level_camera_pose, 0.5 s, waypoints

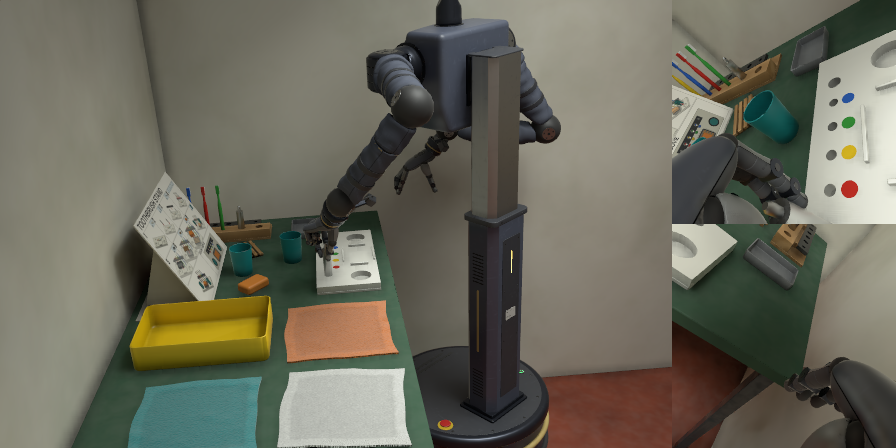R 204 824 2240, 0 100 0, -100 0 7, 96, tips 15 -12 123, 21 106 124, 4 106 125, -13 107 122, -28 104 102. L -88 817 1776, -6 100 7, 53 9 -84, 10, tips 13 -31 124, 28 -56 126, 6 -56 125, -10 -43 56, -22 -42 51. Base. Camera 906, -3 38 92, 100 7 0
R551706810500600500400500507096t500500500i500500500m500500500r500500500l500500500 L478704694494600507553509416010t500500500i500500500m500500500r500500500l500500500 B500500500

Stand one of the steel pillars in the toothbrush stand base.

L478705694494600507552509415000t511464483i490527485m499512494l501501501
